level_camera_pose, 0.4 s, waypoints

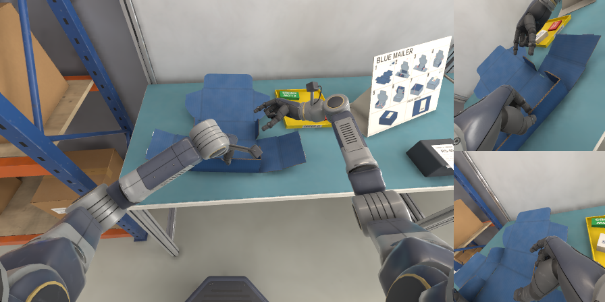R 121 489 532, -84 51 -19, -18 8 98, 57, tips 15 -2 124, 15 96 126, 7 44 74, -10 40 66, -21 39 60. L 5 538 384, -1 100 -4, -28 -5 -96, 0, tips 16 -42 123, 16 -53 125, 6 -45 63, -10 -43 56, -22 -42 51. Base. Head 0 52. Camera 1508, 0 79 62, 100 0 0
R530622383416551481482508598057t500500500i500500500m500500500r500500500l500500500 L501634346499600496472495404000t500500500i500500500m500500500r500500500l500500500 B500500500 E500500

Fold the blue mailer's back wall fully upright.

R529626389407537495500515599057 L501636346498600495472495404000t502469483i507534479
